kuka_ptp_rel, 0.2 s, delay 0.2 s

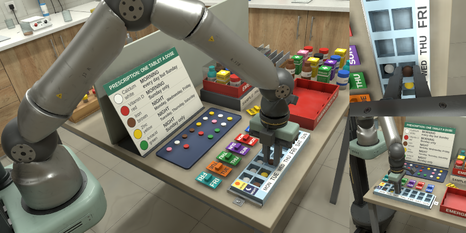R joints 31 43 -1 91 1 46 -44, 527 -300 861, 0 0 -100, 20 -98 -1, 17. Torso joints 504. Camera 1 -662 1412, 47 71 -53, 78 -61 -13

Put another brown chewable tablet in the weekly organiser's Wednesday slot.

GRIP(14.7)
